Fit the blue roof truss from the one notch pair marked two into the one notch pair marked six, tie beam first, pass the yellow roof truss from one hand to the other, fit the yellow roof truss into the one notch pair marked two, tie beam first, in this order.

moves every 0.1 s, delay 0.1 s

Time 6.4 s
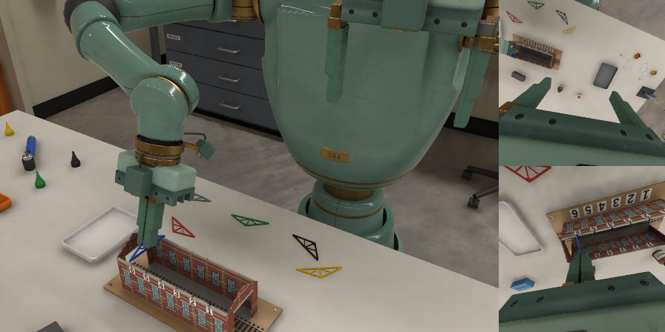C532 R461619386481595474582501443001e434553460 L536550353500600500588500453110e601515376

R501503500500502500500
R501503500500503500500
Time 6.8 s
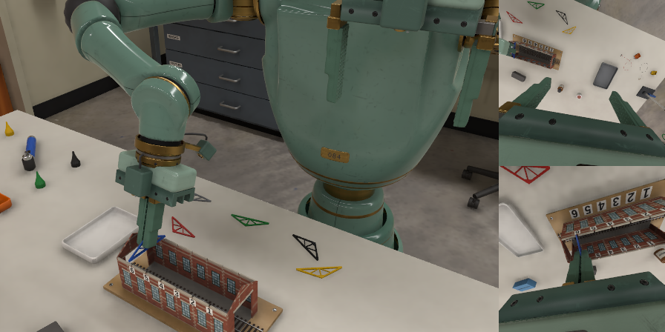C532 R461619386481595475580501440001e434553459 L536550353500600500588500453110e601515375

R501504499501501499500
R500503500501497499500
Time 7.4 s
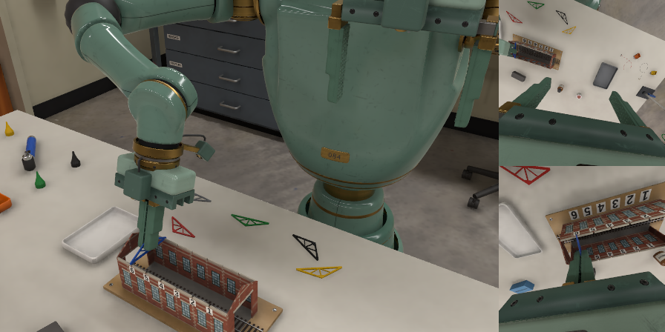C532 R461619385483596476583500444001e434554459 L536550353500600500588500453110e601515376

R501502500501496500500
R501502500501497499500
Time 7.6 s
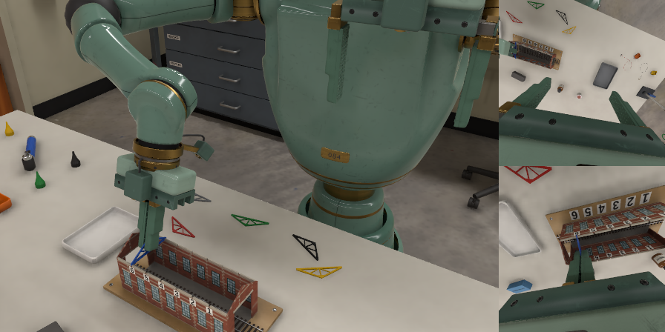C532 R462620385484596476584501446001e434554459 L536550353500600500588500453110e601515376

R500502500501500499500
R500502501501503499500
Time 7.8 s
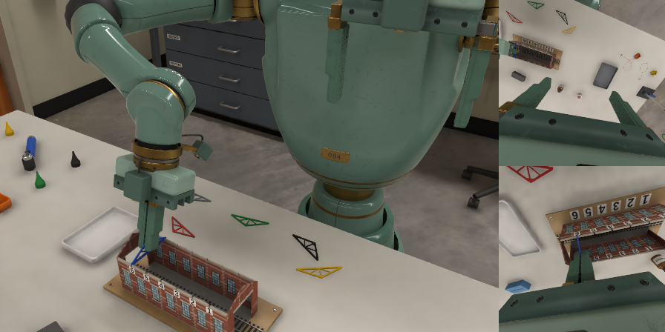C532 R462620385484596477584501446001e435554459 L536550353500600500588500453110e601515376

R500502501501503499500
hold
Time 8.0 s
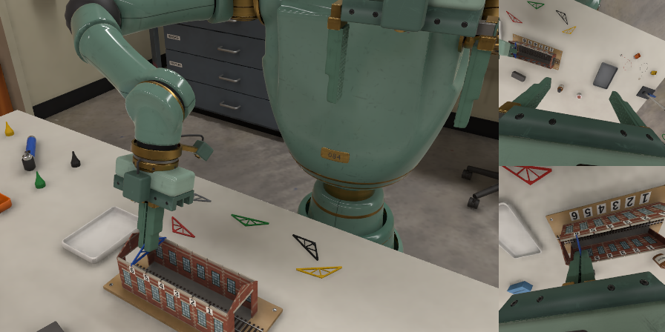C532 R462620385485596478583500444001e435554459 L536550353500600500588500453110e601515376

hold
R500500500
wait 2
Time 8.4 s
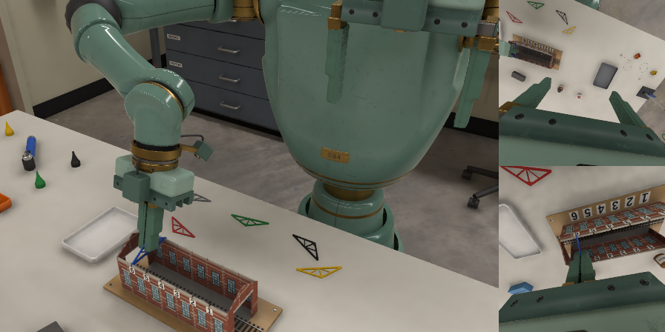C532 R462620385485596478582500443001e435554458 L536550353500600500588500453110e601515376

hold
R500500501500500500513
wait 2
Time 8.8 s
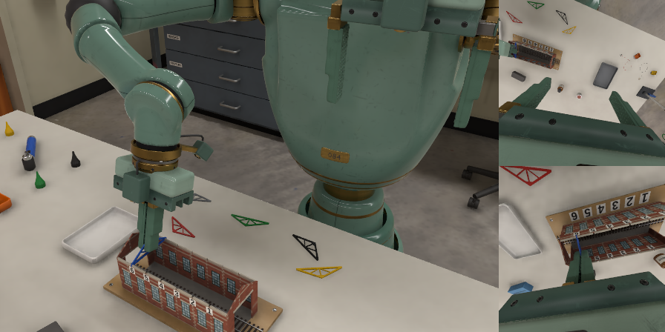C532 R462620385485597479583500443014e435554459 L536550353500600500588500453110e601515376

hold
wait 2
R500494500 L499507505500499500490
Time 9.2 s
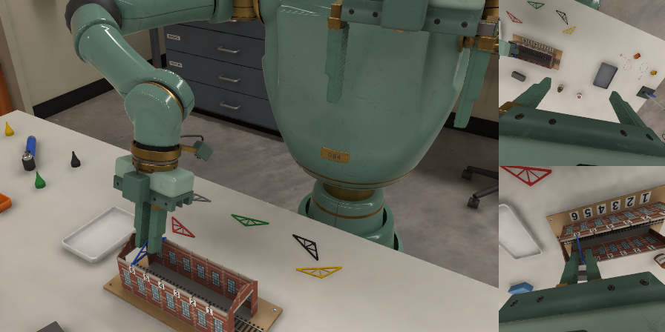C532 R462620385485596479582500443014e435554459 L536550353500600500588500453110e601515376

R500489500 L499516510500497500500
R500486500 L498529516500494500500
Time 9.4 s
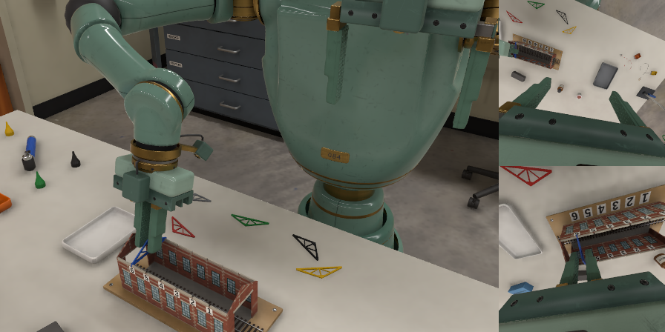C532 R461618385485597479582500443014e435553459 L536553354500600500589500454100e602516375

R501484501500500500536 L497540523500491500500
R504485502501499499500 L496546526500490500500
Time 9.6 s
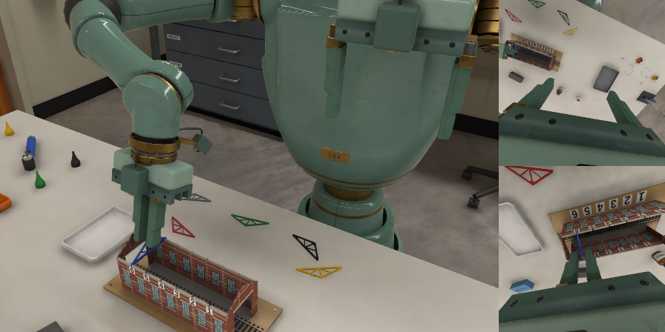C532 R462615385485596478583500443014e434551459 L535560358501600500591499459100e604519373

R508483502501497497500 L495549527500490501500
R516475503502494493500 L495550528500490501500
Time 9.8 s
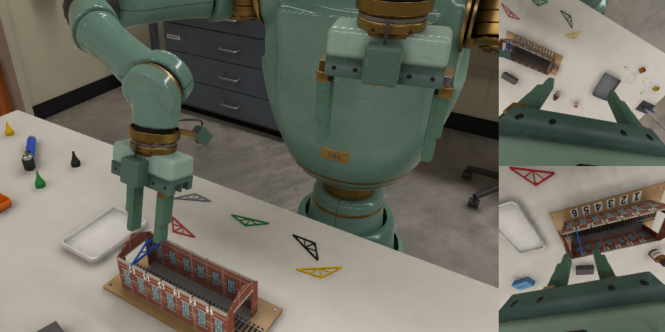C532 R463612386486597479583500445050e434549459 L534571364501600499594499466100e605523371

R523465505502492490500 L496549528501490500500
R527459506503490488500 L496549528501490500500e494523493
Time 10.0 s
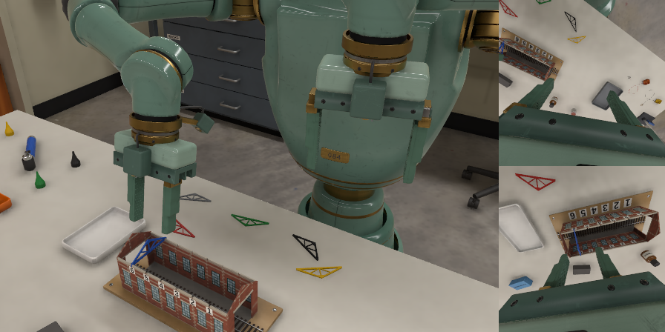C532 R467606386494598480586495449050e434546460 L533582370500600499597499474100e604527370

R527457506504490487500 L496549528500490501500e493526493
R527457506504490487500 L496549528500490501500
